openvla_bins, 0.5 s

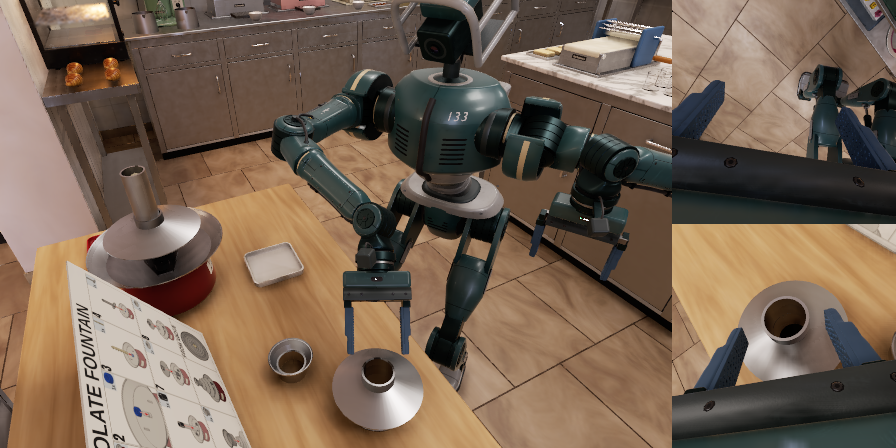R 68 199 684, 0 97 -25, -100 1 3, 76. L 428 67 777, 2 81 58, -83 -31 47, 110. Base. Camera 668, -2 -81 -58

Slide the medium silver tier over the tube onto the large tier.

128 154 122 128 128 128 177 128 128 128 128 128 128 255 128 128 128
